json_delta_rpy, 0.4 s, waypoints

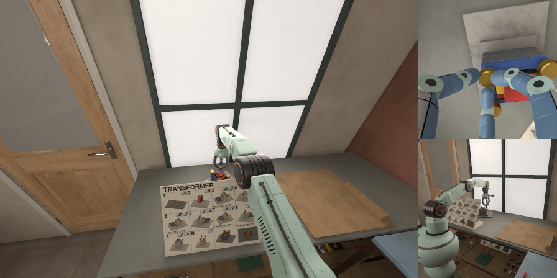R 698 37 119, 0 -1 -100, -97 25 0, 18, tips 0 -19 147, 12 7 144, -15 9 146. Base. Camera 55 198 734, 84 -11 -53, -13 -99 0

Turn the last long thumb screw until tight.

{"arm": {"position": {"x": 0.6, "y": 0.5, "z": -8.0}, "rotation": {"roll": -0.1, "pitch": 0.0, "yaw": -23.6}, "grip": 0.00, "thumb": {"thumb_x": 0.0, "thumb_y": 9.0, "thumb_z": -4.0}, "index": {"index_x": -8.5, "index_y": -5.4, "index_z": -3.5}, "middle": {"middle_x": 10.8, "middle_y": -5.9, "middle_z": -5.6}}, "base": {"forward": 0.0, "left": -0.2, "turn_left": 0.0}}
